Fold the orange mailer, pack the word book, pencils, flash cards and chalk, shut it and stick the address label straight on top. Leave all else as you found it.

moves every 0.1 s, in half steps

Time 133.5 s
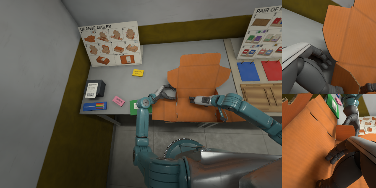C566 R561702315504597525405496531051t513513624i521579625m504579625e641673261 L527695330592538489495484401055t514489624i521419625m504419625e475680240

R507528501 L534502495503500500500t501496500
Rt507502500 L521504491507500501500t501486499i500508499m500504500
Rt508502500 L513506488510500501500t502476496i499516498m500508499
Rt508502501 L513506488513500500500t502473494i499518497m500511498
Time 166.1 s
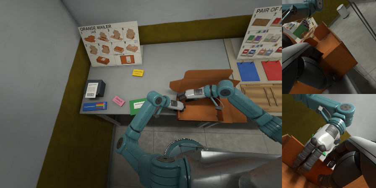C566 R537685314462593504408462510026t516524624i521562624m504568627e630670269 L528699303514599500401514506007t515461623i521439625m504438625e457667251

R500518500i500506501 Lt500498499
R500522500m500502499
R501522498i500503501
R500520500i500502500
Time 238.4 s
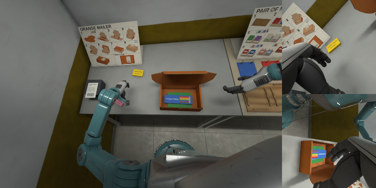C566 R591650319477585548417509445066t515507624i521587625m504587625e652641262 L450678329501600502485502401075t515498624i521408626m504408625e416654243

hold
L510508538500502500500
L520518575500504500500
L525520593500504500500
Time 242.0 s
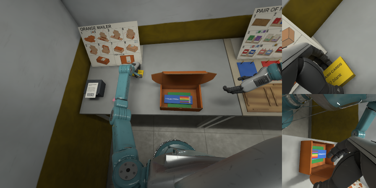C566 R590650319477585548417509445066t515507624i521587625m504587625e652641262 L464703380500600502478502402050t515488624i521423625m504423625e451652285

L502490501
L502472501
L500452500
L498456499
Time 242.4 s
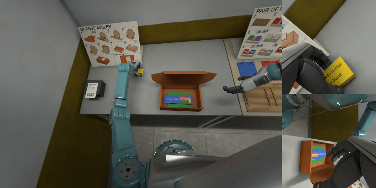C566 R590650319477585548417509445066t515507624i521587625m504587625e652641262 L465698380500600502478502402050t515488625i521423625m504423625e450651285

L498478499
L500494500
hold
hold
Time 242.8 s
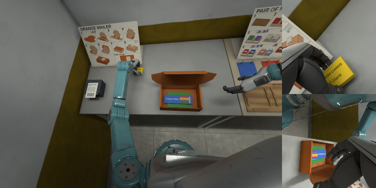C566 R590650319477585548417509445066t515507624i521587625m504587625e652641262 L465695380500600502478502402050t515488625i521423625m504423625e449651285

L496480462
L490458423500496500500
L488452400500494500500
L497454397498494499500
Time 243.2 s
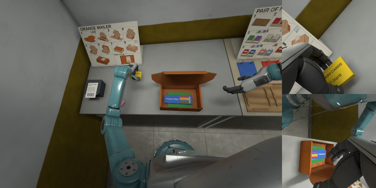C566 R590650319477585548417509445066t515507624i521587625m504587625e652641262 L463687365500600503481503402050t515488625i521423625m504423625e439656275

L508462396498494499500
L518470397
L525478395498496499500
L531482397498494499500
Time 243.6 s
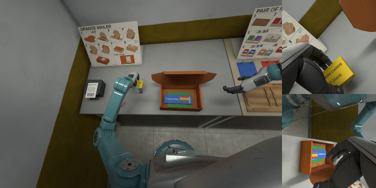C566 R590650319477585548417509445066t515507624i521587625m504587625e652641262 L467680343500600503484503401050t515488625i521423625m504423625e430660261

L544484403497494500500
L560488412497496500500
L582494436497496500500
L598500460498496499500
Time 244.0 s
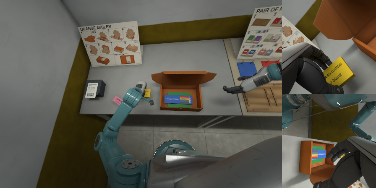C566 R590650319477585548417509445066t515507624i521587625m504587625e652641262 L478678328500600503488503401050t515488625i521423625m504423625e430664256

L609502481498496499500
L611504490
L610504495
L610506495500498500500
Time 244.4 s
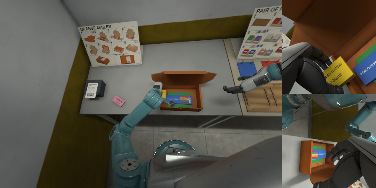C566 R590650319477585548417509445066t515507624i521587625m504587625e652641262 L504679325500600502490502401050t515488625i521423625m504423625e447669265

L610506495
L603504494500498500500
L565502495t500487498m501505499
hold
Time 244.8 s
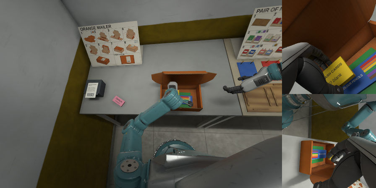C566 R591650319477585548417509445066t515507624i521587625m504587625e652641262 L522680324500600502491502400050t515488624i521423625m504423625e464671271

hold
hold
L500500500
L500516500
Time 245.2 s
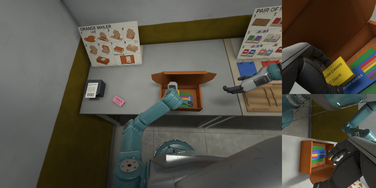C566 R590650319477585548417509445066t515507624i521587625m504587625e652641262 L521680324500600502491502400050t515488624i521423625m504423625e464671270

L498542499
L498562499
L500568500e482514472
L500560500e486510477
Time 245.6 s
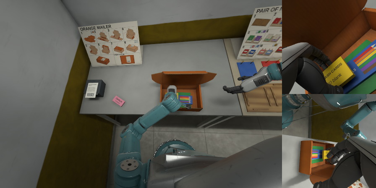C566 R590650319477585548417509445066t515507624i521587625m504587625e652641262 L521693323500600502491502400050t515488624i521423625m504423625e461674265

L500544500e489508482
L500526500
L498512499
Lt500493500i500504500m500503500
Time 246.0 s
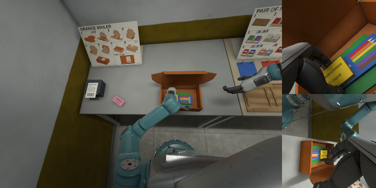C566 R590650319477585548417509445066t515507624i521587625m504587625e652641262 L521698323500600502491502400050t515488624i521423625m504423625e460675263

Lt500501500i500501500m500501500
Li500499500m500499500
Lt500502500i500498500m500498500
Lt500502500i500498500m500497500
Lt500503500i500497500m500497500
Lt500504500i500494500m500494500
Lt500501500
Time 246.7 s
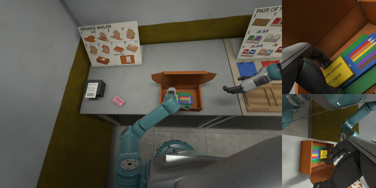C566 R590650319477585548417509445066t515507624i521587625m504587625e652641262 L521698323500600502491502400059t515493624i522418626m504418626e460675263

hold
hold
L502476501
L502434501
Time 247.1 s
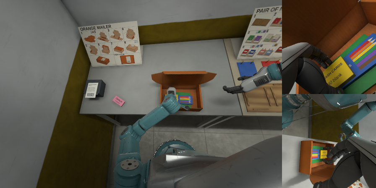C566 R590650319477585548417509445066t515507624i521587625m504587625e652641262 L521696323500600502491502400063t515493624i522415626m504415626e460675263

L486412501t500500501i500498500m500499500
L456420499500506500500
L425444501500512500500
L404472501499514502500t501500500
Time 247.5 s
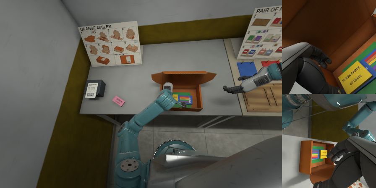C566 R590650319477585548417509445066t515507624i521587625m504587625e652641262 L513680324501600503487503401064t515493625i522413626m504414626e455671268

L395490502499516502500
L391494504500516500500e395470457
L391498504498518499500e397462448
L390504502498520499500e405460442
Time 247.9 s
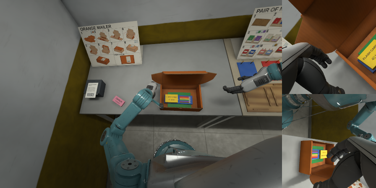C566 R590650319477585548417509445066t515507624i521587625m504587625e652641262 L490678324501600502475502403064t515493625i522413626m504414626e434665259

L391510501500520500500e413456435
L392514502500522500500e423452436
L394516501500524500500
L394518501500524500500
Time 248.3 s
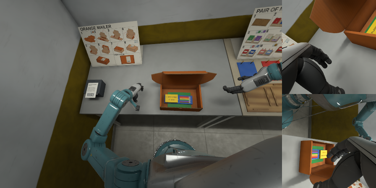C566 R590650319477585548417509445066t515507624i521587625m504587625e652641262 L467681325501600502459502409064t515493625i522413626m504414626e417655245

L392520502500524500500
L392522502500522500500e469462465
L397530500500518500500e483478474
L404542501499514502500
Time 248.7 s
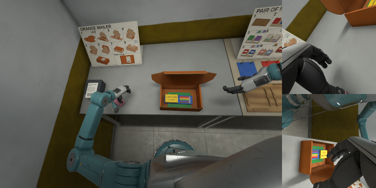C566 R590650319477585548417509445066t515507624i521587625m504587625e652641262 L447685325502600502446503416064t515493625i522413626m504414626e410647237

L415556503499508502500
L432568502
L457558500
L482530500
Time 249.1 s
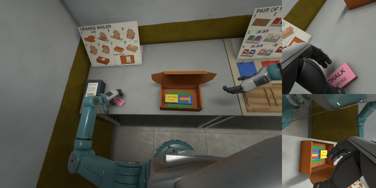C566 R590650319477585548417509445066t515507624i521587625m504587625e652641262 L430698325502600501442502418064t515493625i522413626m504414626e411649236

hold
L500500500502500501500
hold
hold
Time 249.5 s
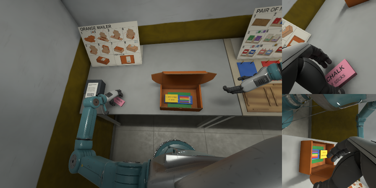C566 R590650319477585548417509445066t515507624i521587625m504587625e652641262 L429699325501600502442502418064t515493625i522413626m504414626e411649236

L502516501
L502530501500502500500
L500524500
L501510498
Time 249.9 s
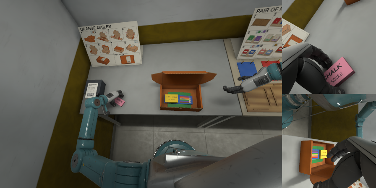C566 R590650319477585548417509445066t515507624i521587625m504587625e652641262 L430703326502600502442503419065t516494625i522413626m504414626e412651236

hold
hold
hold
Lt500499500i500502500m500503500
Lt500496500i500505500m500505500
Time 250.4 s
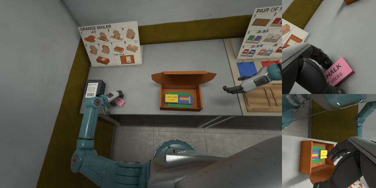C566 R590650319477585548417509445066t515507624i521587625m504587625e652641262 L430703326501600502442502419063t515493625i522414626m504415626e412651236

Lm500505500
Li500505500m500505500
Lt500496500i500505500m500506500
Li500505500m500506500
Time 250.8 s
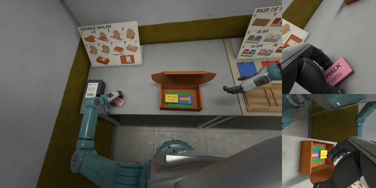C566 R590650319477585548417509445066t515507624i521587625m504587625e652641262 L430703326501600501442502419056t515492625i521421626m504422626e412651236

Lt500496500i500505500m500506500
Lt500501500i500505500m500506500
Li500505500m500506500
Li500506500m500506500
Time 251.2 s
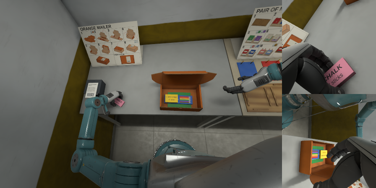C566 R590650319477585548417509445066t515507624i521587625m504587625e652641262 L430703326501600502441502419050t515493624i521427626m505429626e412651236

Li500506500m500506500
Li500506500m500506500
Lt500499500i500506500m500506500
Li500506500m500506500
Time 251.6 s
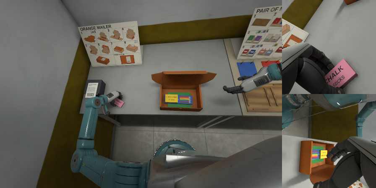C566 R590650319477585548417509445066t515507624i521587625m504587625e652641262 L430703326501600502442502419043t515494624i521434626m505436626e412651236

Li500506500m500501499
Lt500499500
Lt500493500i499503499m500503499
Lt500488500i499505498m500505499
Lt501484499i499507497m500505498
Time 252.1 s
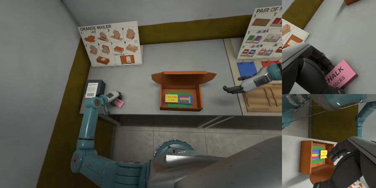C566 R590650319477585548417509445066t515507624i521587625m504587625e652641262 L430703326501600502442502419041t515493624i521437626m504437626e412651236

Lt501485499
L500504500t501484499i500508498m500506498
L500496500
L500484500
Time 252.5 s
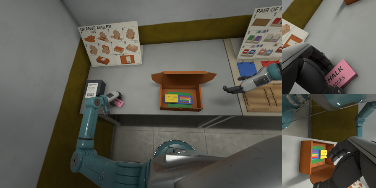C566 R590650319477585548417509445066t515507624i521587625m504587625e652641262 L430702326501600502441502419040t515492624i521437626m504438625e412651236

L500464500
L501452498
L500464500
L500486500
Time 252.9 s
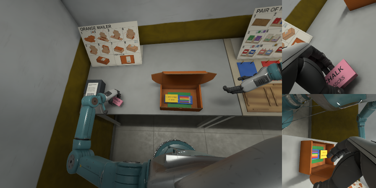C566 R590650319477585548417509445066t515507624i521587625m504587625e652641262 L430695325501600502442502419040t515492624i521437626m504438626e410647236

hold
hold
L541480498500492500500
L581458498500482500500
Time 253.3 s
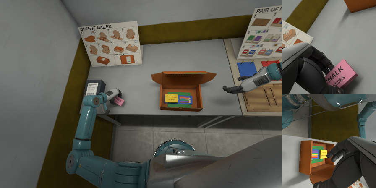C566 R590650319477585548417509445066t515507624i521587625m504587625e652641262 L435692325501600502445502417040t515492624i521437626m504438626e410647236

L600450497500478500500
L602456498500478500500
L603464500500478500500e524530534
L607470502498478499500e537544545
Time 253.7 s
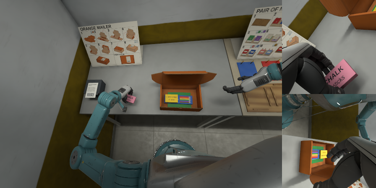C566 R590650319477585548417509445066t515507624i521587625m504587625e652641262 L457683325500600502459502409040t515492624i521437626m504438626e412649239

L609478502500476497500
L609482502501474498500
L609486502501476498500
L611488503500480500500
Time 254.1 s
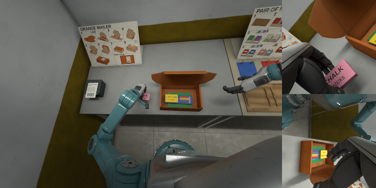C566 R590650319477585548417509445066t515507624i521587625m504587625e652641262 L480680325501600502476502403040t515492624i521437626m504438626e424660252

L612492499500484500500
L612496496500488500500
L610500495500492500500
L609502494500494500500
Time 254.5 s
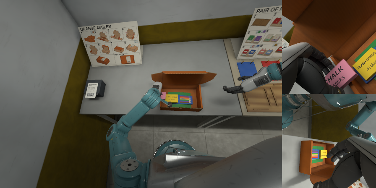C566 R590650319477585548417509445066t515507624i521587625m504587625e652641262 L504679325500600502484502401040t515492624i521437626m504438626e444667265

L610502492500494500500
L611502490500494500500
L611502490501494498500
L610502492501494498500e579484540
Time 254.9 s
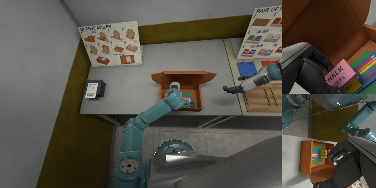C566 R590650319477585548417509445066t515507624i521587625m504587625e652641262 L527680323501600502489502401040t515492624i521437626m504438626e464670272

L610502492500496500500e567466550
L600502494500496500500e571468540
L564502497e549486516
L523500498t499485499e519496503
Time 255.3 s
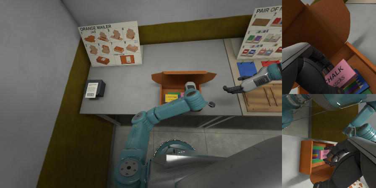C566 R591650319477585548417509445066t515507624i521587625m504587625e652641262 L544680322500600502491502400040t515492624i521437626m504438626e478665280

L501500498
hold
hold
L499530504
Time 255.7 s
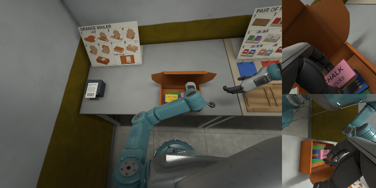C566 R590650319477585548417509445066t515507624i521587625m504587625e652641262 L544680322501600502491502400040t514492624i521437626m504438626e478665279

L498560506500498500500
L498570506
L499562504
L499550502t502485499m500507497
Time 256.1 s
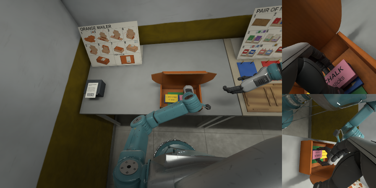C566 R590650319477585548417509445066t515507624i521587625m504587625e652641262 L544694323500600502492502400040t514492624i521437626m504438626e476669275

L499534502
L500518500
Lt500489499i500506498m500505498
Lt500496500i500502500m500502500
Lt499500500i500499500m500499500
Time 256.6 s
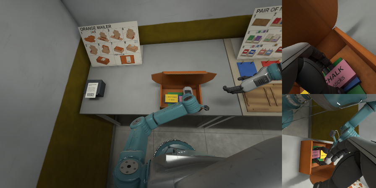C566 R590650319477585548417509445066t515507624i521587625m504587625e652641262 L544698323500600502492502400041t515494624i521437626m504438626e475670273

Lt500501500i500498500m500498500
Lt500501500i500498500m500498500
Lt500502500i500497500m500497500
Lt500505500i500493500m500492500
Li500486500m500486500
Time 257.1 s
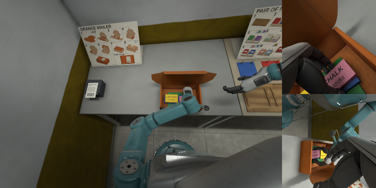C566 R590650319477585548417509445066t515507624i521587625m504587625e652641262 L544698323500600502492502400051t515497624i521431626m504431625e475670273

Lt500501500i500486500m500484500
Lt500497500m500490499
L500492500t500495500
L500454500t500494500m500499500e504484520
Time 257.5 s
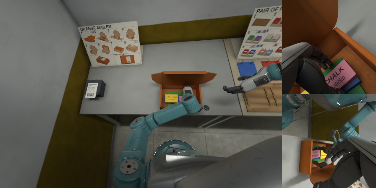C566 R590650319477585548417509445066t515507624i521587625m504587625e652641262 L544697323500600502492502400062t515496624i521419626m504419625e475670273

L498414499500502500500t500501500i500494499m500494500e508472533
L489404498503514503500t500501500
L474420496506526505500t500501500i500495500m500495500e467466535
L466446494508532507500t500499500e440464533
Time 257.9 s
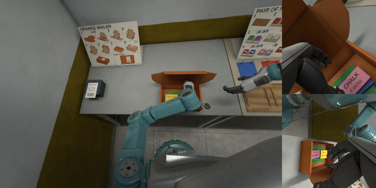C566 R590650319477585548417509445066t515507624i521587625m504587625e652641262 L540678322499600506479505402067t515495624i521413625m504413625e473664280

L463464494509534505500e433470519
L463474494510536506500
L461474493509538508500
L461474493508538507500
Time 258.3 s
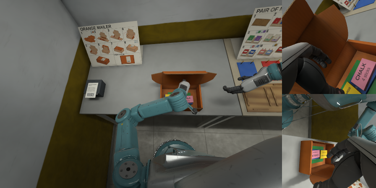C566 R590650319477585548417509445066t515507624i521587625m504587625e652641262 L532672321497599514454511412067t515494624i521412626m504412625e459659283

L463474494509538505500
L463474494510538506500
L461474493510536506500e442482484
L463476494508536507500e443482483
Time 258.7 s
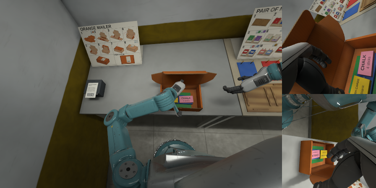C566 R590650319477585548417509445066t515507624i521587625m504587625e652641262 L524666320497597522431514429067t515494624i521412626m504412625e445654281

L464478496508538507500
L464478498510538506500
L467480498510536506500
L469482499509536505500
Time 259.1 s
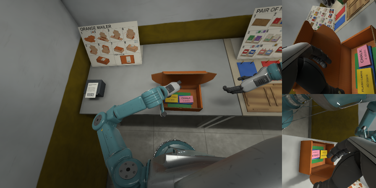C566 R590650319477585548417509445066t515507624i521587625m504587625e652641262 L518662320499596529415515449067t515494624i521412626m504412625e434648277

L472484502509538505500
L473486503510538506500
L475486505510536506500
L475488505509536508500
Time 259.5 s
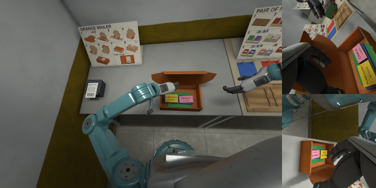C566 R590650319477585548417509445066t515507624i521587625m504587625e652641262 L512659321505593537403514478067t515494624i521412626m504412625e425642273

L475488505509538508500
L475488505509538505500
L475486505509538505500
L474488506510536506500
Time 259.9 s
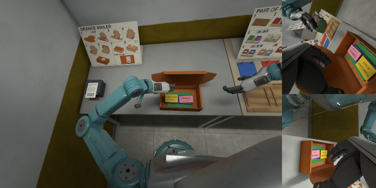C566 R590650319477585548417509445066t515507624i521587625m504587625e652641262 L507656322512591541401510507067t515494624i521412626m504412625e421638271

L475488505510536506500
L475488505509538508500
L475486505509538508500
L475488505510538506500
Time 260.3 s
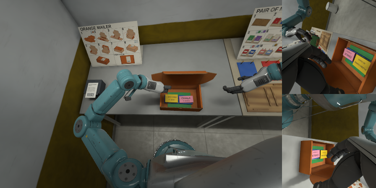C566 R590650319477585548417509445066t515507624i521587625m504587625e652641262 L501653323519588543406504534067t515494624i521412626m504412625e419635271

L475488505510538506500
L475486505510538506500
L475486505510538506500
L474488506509536508500
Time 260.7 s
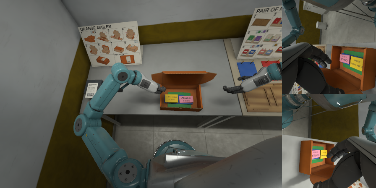C566 R590650319477585548417509445066t515507624i521587625m504587625e652641262 L496650324528586544419496559067t515494624i521412626m504412625e420634273

L476488506509534508500
L486492504506522505500
hold
hold
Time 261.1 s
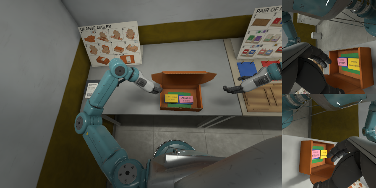C566 R590650319477585548417509445066t515507624i521587625m504587625e652641262 L494649324531585543427492568067t515494624i521412626m504412625e422632275

hold
B496501500
B484504500
B471507500
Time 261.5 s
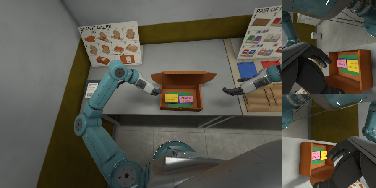C566 R589650316477585547417509445066t515507624i521587625m504587625e651641259 L493649321531585542427492568067t515494624i521412626m504412625e421632272

B464509501
B468508501
B481504500
hold
